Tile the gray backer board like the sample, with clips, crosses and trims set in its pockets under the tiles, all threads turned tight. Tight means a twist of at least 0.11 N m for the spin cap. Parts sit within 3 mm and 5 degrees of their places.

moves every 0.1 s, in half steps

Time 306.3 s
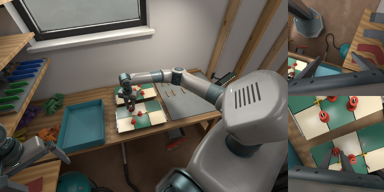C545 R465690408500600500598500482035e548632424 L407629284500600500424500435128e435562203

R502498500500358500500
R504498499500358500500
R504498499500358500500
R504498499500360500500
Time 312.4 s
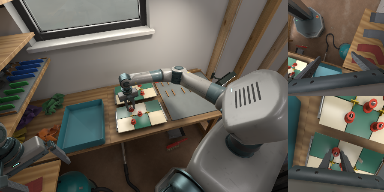C545 R465691408500600501588500547035e548630424 L407629284500600500424500435128e435561203

R502498500500360500500
R502498500500360500500
R502498500500360500500
R502498500500360500500
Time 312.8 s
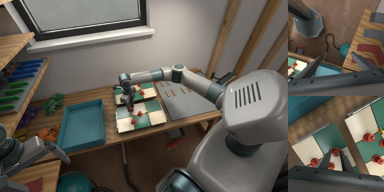C545 R465691408500600501530499595035e548628425 L407629284500600500424500435128e435561203

R502498500500360500500
R504498499500362500500
R504498499500362500500
R502496500500362500500
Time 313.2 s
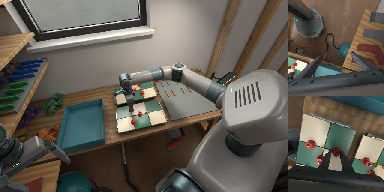C545 R465691408500600501455499589035e548626425 L407629284500600500424500435128e435561203

R502498500500384500500
R502498501500424500500
hold
hold
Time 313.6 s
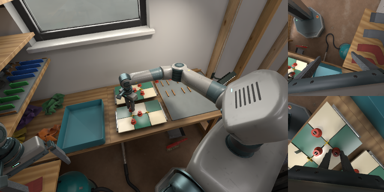C545 R465691408500600500422500563035e548625425 L407629284500600500424500435128e435561203

R502498500500498500487
hold
hold
hold
R502498500500524500500
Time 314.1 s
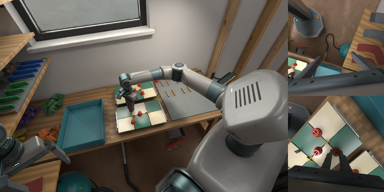C545 R465691408500600500422500563026e548625425 L408629284500600500424500435128e435561203

R502498500500564500495
R502498500500604500500
R502498500500628500500
R504498499500638502500
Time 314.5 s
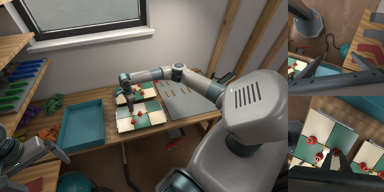C545 R464691408500600500456500590027e548626425 L407629284500600500424500435128e435561203

R504498499500640502500
R504498499500642502500
R502498500500642502500
R502498500500640500500
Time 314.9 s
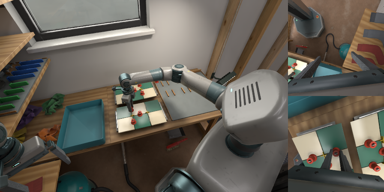C545 R465691408500600500531500595027e548628425 L407629284500600500424500435128e435561203

R502498500500642500500
R502498500500642500500
R502498500500642500500
R504498499500642500500
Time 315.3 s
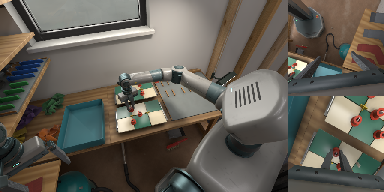C545 R465691408500600500589500546027e548629424 L407629284500600500424500435128e435561203

R504498499500642500500
R502498500500642500500
R502498501500642500500e496524493
R502498500500640500500
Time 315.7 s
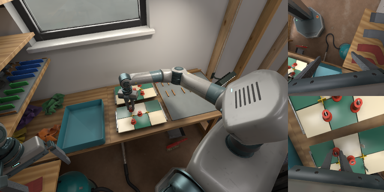C545 R465691408500600500596500471027e548632424 L407629284500600500424500435128e435561203

R504498499500642500500
R504498499500618500500
R504498501500576500500
R504498499500538500500
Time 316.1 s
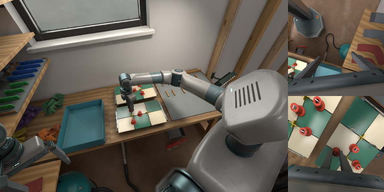C545 R464691408500600500557500418027e548635423 L407629284500600500424500435128e435561203

hold
hold
hold
R502498500500502500510
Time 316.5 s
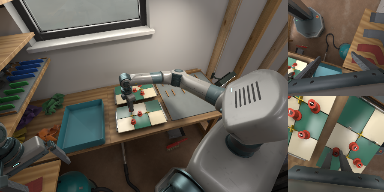C545 R465691408500600500552500415026e548635423 L407629284500600500424500435128e435561203

hold
hold
hold
R502494500
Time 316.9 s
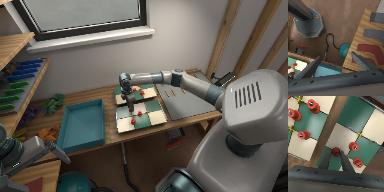C545 R465691408500600500552500414036e547635423 L407629284500600500424500435128e435561203

R504470499
R504440501500498500500
R508406506500492502500
R511392512500482500500e501414512
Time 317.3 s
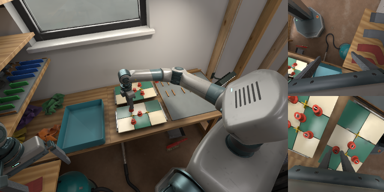C545 R465681408500600500553500415036e547631424 L407629284500600500424500435128e435561203

R515414521500470500500e509424514
R521446530500460500500e518444516
R525480535500454500500
R526494539500452500500
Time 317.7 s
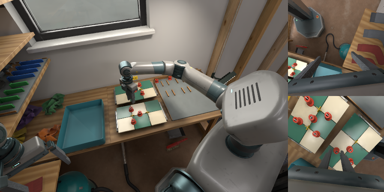C545 R467673412500600500568500426036e550621426 L408629284500600500424500435128e435562203

R526500539500450500500
R525500537500450500500
R525502537500450500500
R525500537500450500500
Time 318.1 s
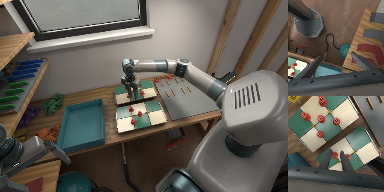C545 R471673419500600500587500451036e554621429 L407629284500600500424500435128e436562203

R525500537500450500500
R526500539500450500500
R526502539500450500500
R526502539500448500500
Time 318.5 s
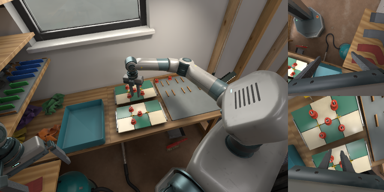C545 R475673425500600500597500477036e558620431 L408629284500600500424500435128e436562203

R528502539500450500500
R528500539500450500500
R526500539500450500500
R526500539500450500500
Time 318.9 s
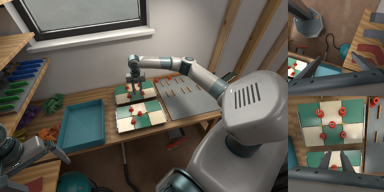C545 R479674432500600500600500505036e562620433 L408629284500600500424500435128e436562203

R526502539500450502500
R525502537502450501500
R526502539502450501500
R525500537500448500500
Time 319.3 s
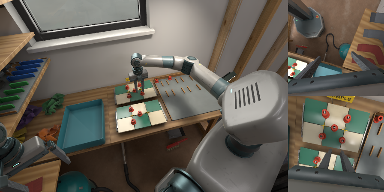C545 R482674437500600500596500530036e566620434 L408629284500600500424500435128e436562203

R525500537500448500500
R525500537500450500500
R526502539500450500500
R526500539500450500500
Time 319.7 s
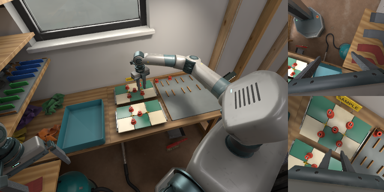C545 R486675444500600500581500558036e570619435 L407629284500600500424500435128e436562203

R526500539500450500500
R526500539500450500500
R526502539500450500500
R525502537500450500500
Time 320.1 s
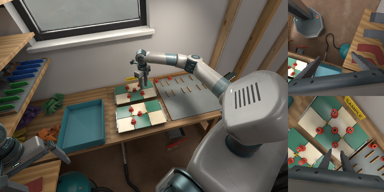C545 R490675450500600500562500579036e573619436 L407629284500600500424500435128e435562203

R525500537502450501500
R525500537502450501500
R528500539500450502500
R526502539500450500500
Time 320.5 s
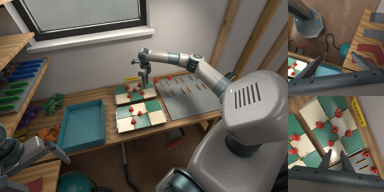C545 R494676457500600500538500593036e576619437 L408629284500600500424500435128e435562203

R526502539500450500500
R526502539500448500500
R525500537500448500500
R525500537500450500500
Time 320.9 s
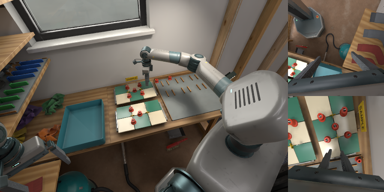C545 R497676463500600500510500600036e578619438 L407629284500600500424500435128e435562203

R525500537502450500500
R526502539502450500500
R526502539500450500500
R525502537500450500500
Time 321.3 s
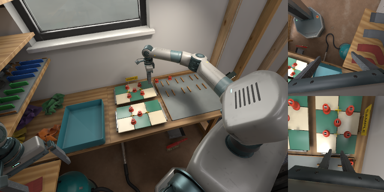C545 R501677469500600500482500598036e580618438 L408629284500600500424500435128e435562203

R525500537500450500500
R527500537500450500500
R528500539500450500500
R528502539500450500500
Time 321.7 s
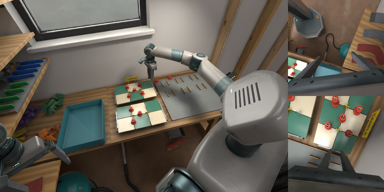C545 R505677475500600500455500589036e581618438 L408629284500600500424500435128e435562203

R526502539500448502500
R525502537502448501500
R525502537502450500500
R525500537502450500500
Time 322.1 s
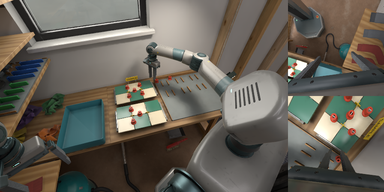C545 R508677481500600500434500575036e582617439 L408629284500600500424500435128e435562203

R525500537500450500500
R523500538500450500500
R525502537500450500500
R525502537500450500500
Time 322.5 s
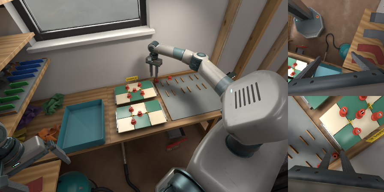C545 R512678488500600500414500551036e581617438 L408629284500600500424500435128e435562203

R525502537502450500500
R525500537502448500500
R525500537502448500500
R525504537500450500500
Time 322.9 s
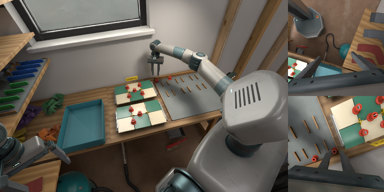C545 R516678494500600500403500525036e580616438 L408629284500600500424500435128e435562203

R522526534500456500500
R519548528500462500500
R514562517502474500500
R508558508
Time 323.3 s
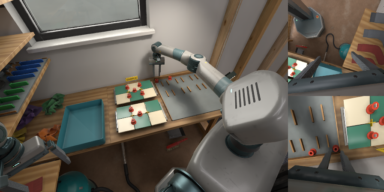C545 R518686499500600500400500505036e578619438 L408629284500600500424500435128e435562203

R505538503
R504518499
hold
hold
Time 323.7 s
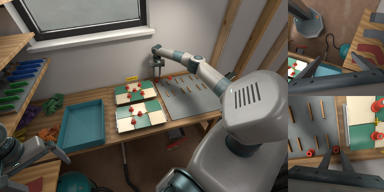C545 R518689499500600500400500504036e578621438 L408629284500600500424500435128e436562203

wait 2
R502498500
R502506500
R500520500498498500500
R500534500
R502542500
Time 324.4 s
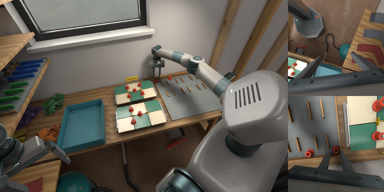C545 R518692499500600500400500504036e577623437 L408629284500600500424500435128e435562203

R501540498
R503536497
R501526498
hold
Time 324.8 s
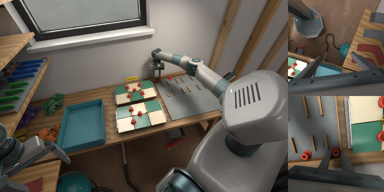C545 R518698499500600500400500503036e576626437 L408629284500600500424500435128e436562203

R501506498
hold
R503500497500500502464
hold
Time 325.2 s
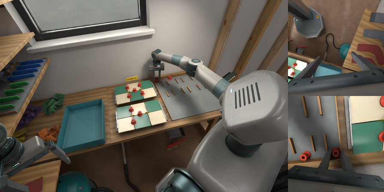C545 R518699499500600500400500503028e576627437 L408629284500600500424500435128e436562203

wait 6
R501498498
hold
hold
R501472498
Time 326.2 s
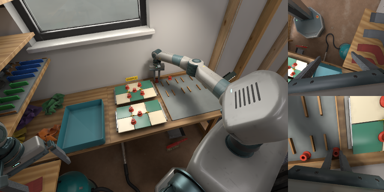C545 R518699499499600500400499503026e577627437 L408629284500600500424500435128e435562203

R501442498
R501404498500498500500
R502380489500496500500
R498382464500488500500
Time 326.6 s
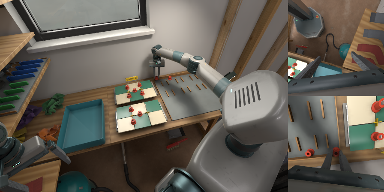C545 R518688499499600500400499503026e578621438 L408629284500600500424500435128e436562203

R490398432500476500500
R485434401500464500500
R483464383498456500500
R480488371498454499500
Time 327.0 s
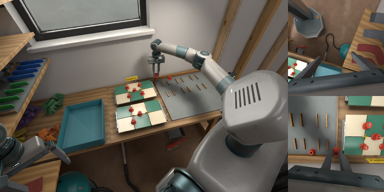C545 R516674486500600501401500486026e588615440 L408629284500600500424500435128e435562203

R479498367498452499500
R479500365498452499500
R479500365498450500500
R479500365498450500500
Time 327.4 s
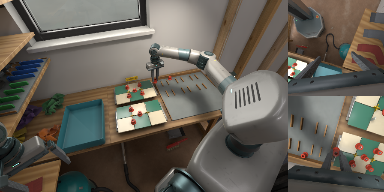C545 R513674468500600501407501464026e593616440 L408629284500600500424500435128e435562203

R479500365498450500500
R479500365498450500500
R477500366498450500500
R477500366498450499500
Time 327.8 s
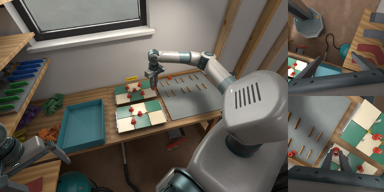C545 R508674444500600501422500437026e593617440 L408629284500600500424500435128e435562203

R477500366498450499500
R479500365498450499500e460502495
R479500367498452500500e451496493
R479500367498452500500e444498490
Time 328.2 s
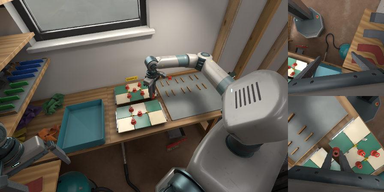C545 R504674423500600501442501418026e587617439 L407629284500600500424500435128e435561203

R479500367498452500500
R479498367498450500500
R480500369498452500500
R481506377498454500500
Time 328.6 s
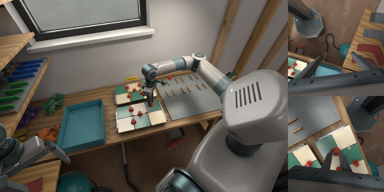C545 R501674402500600500467500406026e577618437 L407629284500600500424500435128e435562203

R483516391498460500500
R488528423498470500500
R493536454
R500528482
